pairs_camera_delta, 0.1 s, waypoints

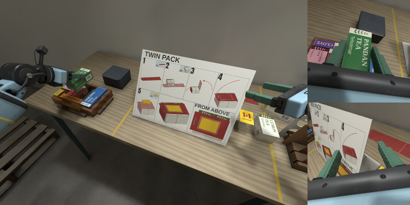R 335 -39 444, -44 -33 83, 88 -34 33, 79. L -344 -126 627, 34 -19 92, 92 27 -28, 54. Base. Head 0 46. Camera 528, 0 -70 -72

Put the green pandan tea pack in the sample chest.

R: position x=+0 y=+0 z=+0 rotation rx=-0.4 ry=-0.4 rz=-0.6 | L: position x=-3 y=+18 z=+18 rotation rx=-0.2 ry=+0.4 rz=+0.7 grip=-2 | base forward=+0 left=+0 turn_left=+0.0 | head pan=-0.1 tilt=+0.0
